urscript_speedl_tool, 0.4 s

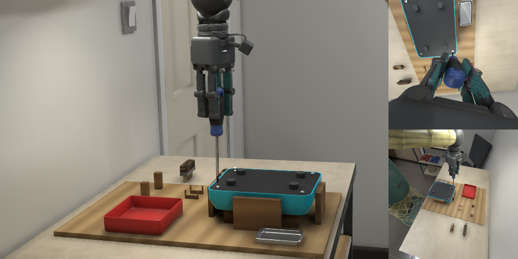R 34 225 1291, 0 100 0, -65 0 -76, 31. Base. Camera 1339, -1 20 98, 100 4 0

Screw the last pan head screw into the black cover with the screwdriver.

speedl(in_tool([0.000, -0.001, -0.006, 0.00, 0.00, 0.00]), a=5)
rq_move(255)
set_base([0.000, 0.000, 0.000])
